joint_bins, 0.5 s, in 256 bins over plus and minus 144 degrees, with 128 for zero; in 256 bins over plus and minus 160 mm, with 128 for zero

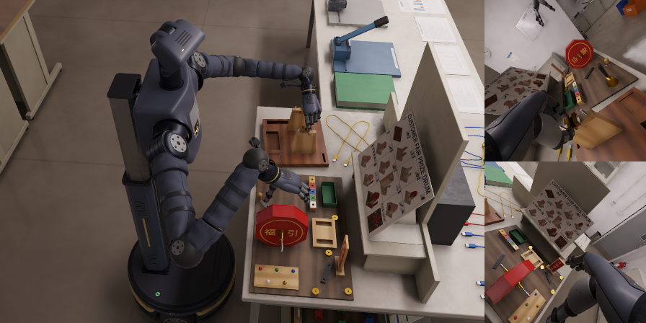R joints 46 69 -16 128 77 -93 30, 442 -300 408, 0 0 -100, 97 26 0, 96, tips 15 -12 123, 21 106 124, 4 106 125, -13 107 122, -28 104 102. L joints 39 50 -35 75 106 -74 -82, 556 291 175, 14 -21 -97, -10 97 -23, 9, tips 15 -30 124, 15 -64 126, 7 -45 63, -10 -43 56, -22 -42 51. Torso joints 758. Base. Camera 354 -1231 1535, -4 69 -73, 100 7 2

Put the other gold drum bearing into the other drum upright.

128 128 128 128 128 128 128 255 128 128 128 128 128 128 128 128 128 128 128 128 128 128 128 128 128 128 128 128 128 128 0 128 128 128 128 128 128 128 128 128 128 128 128 128 128 128 128 128 128 128
